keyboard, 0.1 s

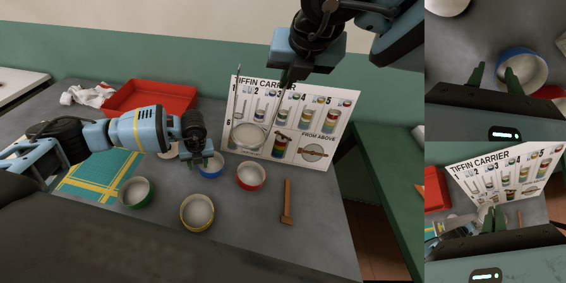R 171 203 348, 13 88 45, 97 -1 -25, 3. L -54 531 328, -1 100 1, 98 1 19, 45. Base. Head 14 50. Camera 564, 0 77 64, 100 0 0

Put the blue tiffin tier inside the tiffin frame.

R> x3 L> x40
